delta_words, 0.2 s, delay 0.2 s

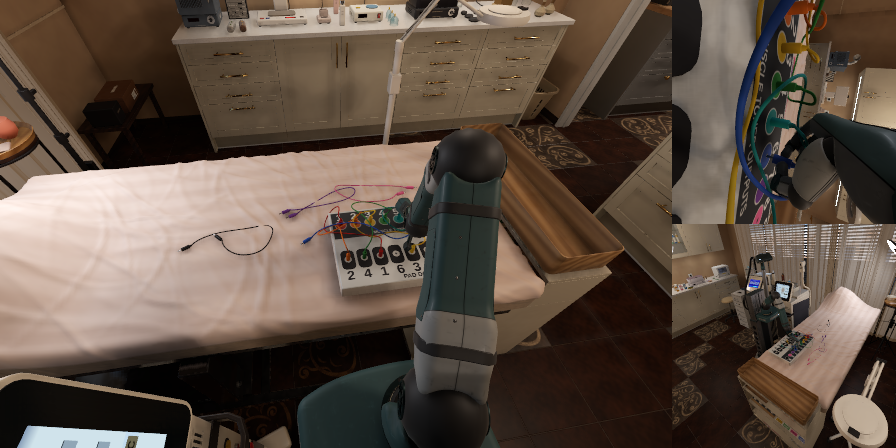R 271 727 687, 62 65 44, -58 0 81, 1, tips 17 36 107, 18 58 109, 6 45 63. Base. Head -12 49. Camera 798, 0 75 66, 100 0 0

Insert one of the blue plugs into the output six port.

R left 2 down 4 near 2 tipaway 0 close 1t504523484i505477483m500500501 B500500500
